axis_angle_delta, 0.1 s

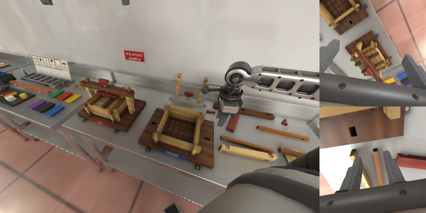R 292 -404 129, -6 -7 -100, 75 -66 0, 36. L 402 -38 504, 0 0 -100, 0 100 0, 110. Base. Head -25 42. Camera 116 -36 489, 67 -32 -67, -42 -91 0

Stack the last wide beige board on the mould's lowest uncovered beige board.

right position: -4.6 -2.8 -1.0; rotation: 0.70 -0.57 0.43 2.3
left position: 0.0 0.0 0.0; rotation: 0.46 -0.89 -0.04 0.1
base: 0.0 0.0 0.0
